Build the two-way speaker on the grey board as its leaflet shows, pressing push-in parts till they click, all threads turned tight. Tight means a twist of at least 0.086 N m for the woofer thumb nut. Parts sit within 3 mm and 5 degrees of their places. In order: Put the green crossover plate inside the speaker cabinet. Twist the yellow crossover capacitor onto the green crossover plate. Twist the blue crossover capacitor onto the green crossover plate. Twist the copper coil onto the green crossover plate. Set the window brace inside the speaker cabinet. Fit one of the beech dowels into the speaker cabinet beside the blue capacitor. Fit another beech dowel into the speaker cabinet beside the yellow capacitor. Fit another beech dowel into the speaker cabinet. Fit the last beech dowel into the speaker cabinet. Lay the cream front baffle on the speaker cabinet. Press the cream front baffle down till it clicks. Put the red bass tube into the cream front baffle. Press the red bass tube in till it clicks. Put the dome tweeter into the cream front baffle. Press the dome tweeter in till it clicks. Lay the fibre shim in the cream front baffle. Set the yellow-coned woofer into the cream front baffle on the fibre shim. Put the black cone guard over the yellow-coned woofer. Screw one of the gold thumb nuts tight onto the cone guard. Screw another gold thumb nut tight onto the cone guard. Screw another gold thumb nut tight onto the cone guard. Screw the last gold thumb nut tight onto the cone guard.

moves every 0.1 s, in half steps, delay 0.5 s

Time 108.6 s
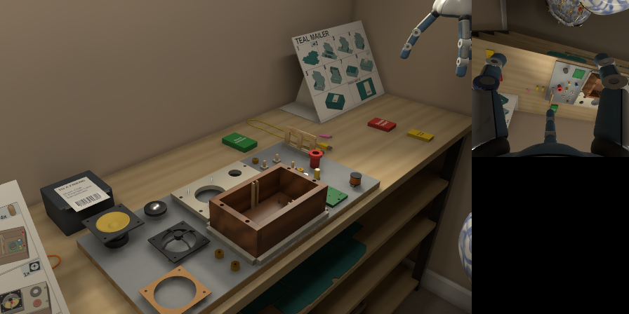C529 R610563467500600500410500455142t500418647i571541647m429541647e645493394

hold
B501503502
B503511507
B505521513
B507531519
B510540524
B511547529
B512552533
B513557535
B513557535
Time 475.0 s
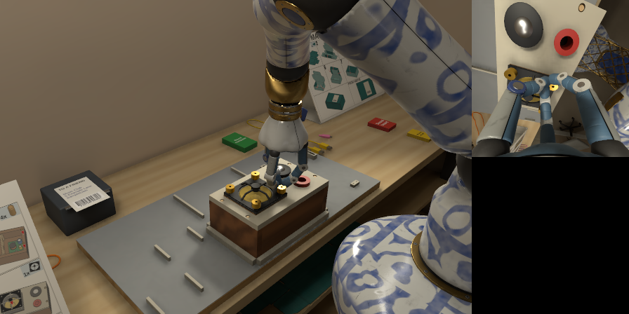C529 R520613422500600501552501414003t500493645i510500645m490494643e517511349

Rm515502494
R500498500500500500500t500508495
Ri486497492m514503494
Rt500507495
Rm513503494
R501502496t500506495i487497492m512501494
R504502491498498499500t500502497i491499495m508503497
R506504484496494499500t500493500i501505499m498509501
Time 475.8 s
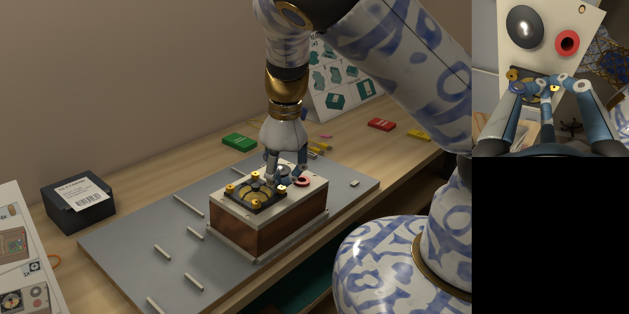C529 R520613423499600502551502414001t500494645i508501644m490495643e517511350

R504504484496472499500t500485502i509511502m490514504
R503502489498444499500t500485502i511512503m488515505
R504502493500422498500t500490502i510512504m490515506
R503502497500408498500t500497501i504506502m496511504
R500500500498402499500t500501501i500502501m501504501
R500498500498402499500i498500500m503500500e527472524
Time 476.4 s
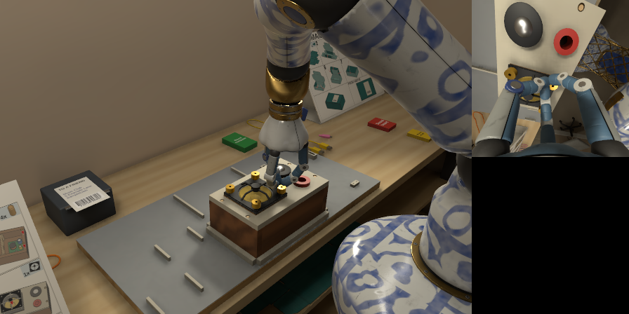C529 R520613422500600501554501416006t500490644i510499643m488496641e518511349

R500498500500404500500i498498500
R498500500500404500500t500501500m502498499
R500500500498404500500
R500500500498404500500t500501500i499499500m501499500
R500498500500412500500t500504500i495497500m504497500
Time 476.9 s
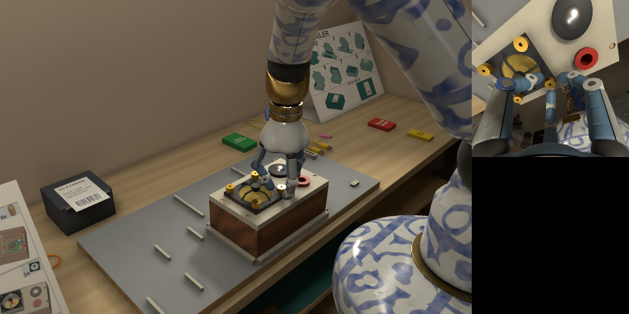C529 R521613420501600500599499489029t500479647i519512647m480513647e526502355

R500498500500426500500t500505500e520488514
R500500500500456500500t500505500i495497500m505497500
R500500500500484500500t500505500i495497500m505497500
Rt500499500i495497500m505497500
R500500500t500502499i497498499m502499499
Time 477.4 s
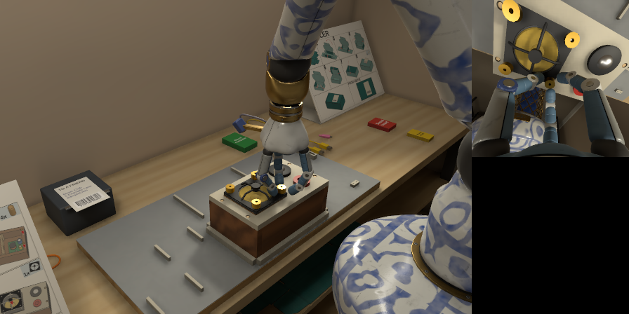C529 R520613420500600500576500565025t500480647i517510647m482511647e533496361

Rt500507496i491495494m508495495
R500500500500512500500t500514494i485491490m515492491
R500500500500526500500t500518491i480488486m521488486
R500498500500532500500
R500498500500534500500t500515492i480490487
R500498500500534500500t500511494i484493490m515489490
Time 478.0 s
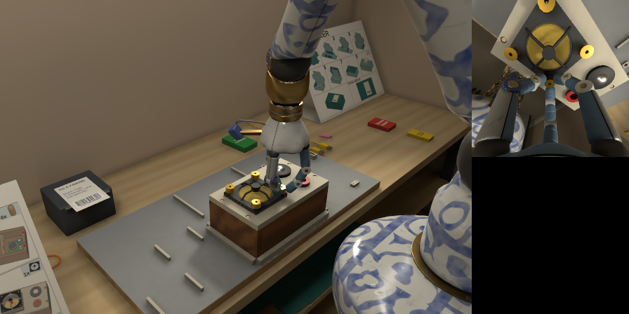C529 R520613421500600500555500584015t500484647i512507648m486508648e536494363

R500498500500534500500t500510495i484495492m512489492
R500498500500534500500m512488492
R500498500500534500500i483497491
R500498500500534500500t500512494i480496489m513485490
R502498500500534500500t500513493i478496488m514483488
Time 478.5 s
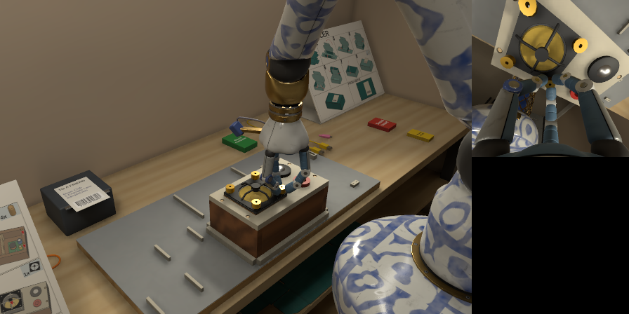C529 R520613420500600500574500567011t500487646i512504646m489509646e533496361

R502498500500526500500t500515492i476495486m515481487
R500498500500518500500i476496486
R500498500502514500500m514480487
R502498500502512500500i476497487m513479487
R501498498500512500500
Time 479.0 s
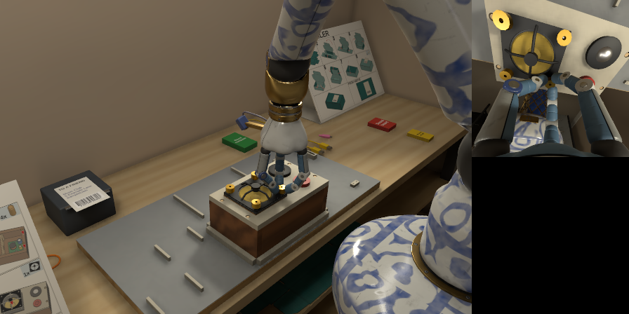C529 R520613420500600500592500540011t500487646i512503646m490511646e530498359

R500498498500512500500i476498487m513477487
R500498498500512500500
R500498498500510500500m512476487
R499498496500510500500
R499498496500512500500i480497489m512475487
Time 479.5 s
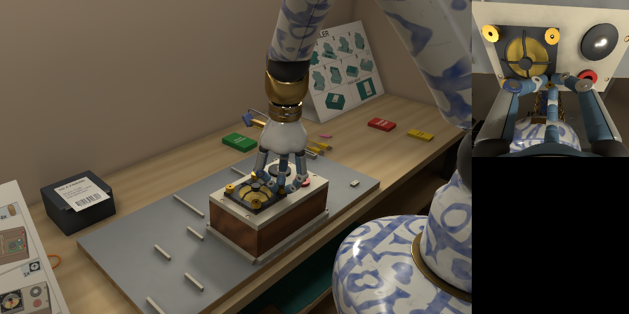C529 R520613421500600500597499525011t500486646i512504646m491511646e529499358

R499498496498512500500e492506492
R499498494498512500500
R499498494500520500500
R499498496500528500500i481498490m512475486
R499498494500526500500
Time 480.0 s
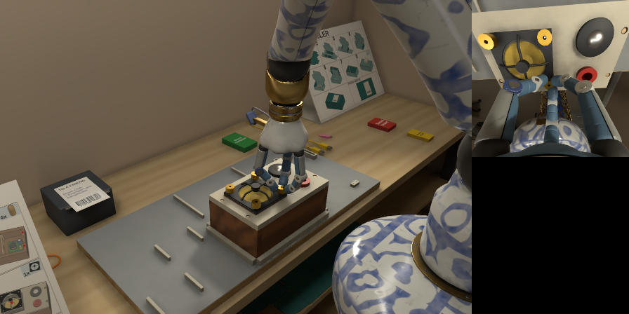C529 R520613421500600501599499516010t500486646i509505645m490511646e529499358

R500500498500494500500
hold
Ri481500490
hold
hold
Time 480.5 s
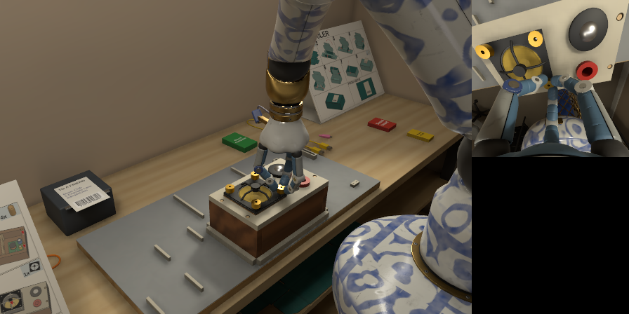C529 R521613421500600500600500497009t500486646i508504645m490511646e526501356

R500500500
hold
Rt501516491i483501491
hold
R500500500
